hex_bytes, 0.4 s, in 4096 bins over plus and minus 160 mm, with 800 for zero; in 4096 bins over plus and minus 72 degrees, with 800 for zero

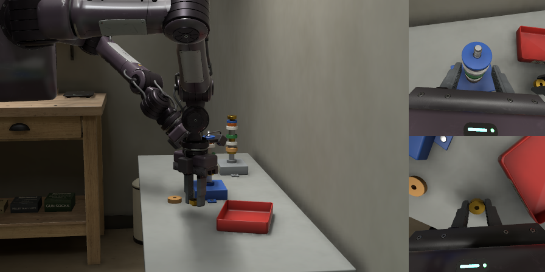R -22 430 1450, 0 100 -1, 73 0 -69, 29. L 10 361 1620, 69 71 -12, -16 0 -99, 56. Base. Camera 467, 0 18 98, 100 0 0

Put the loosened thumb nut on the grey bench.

7FF8039158097FC86A9A38047FF7FE8008008007DA800800800
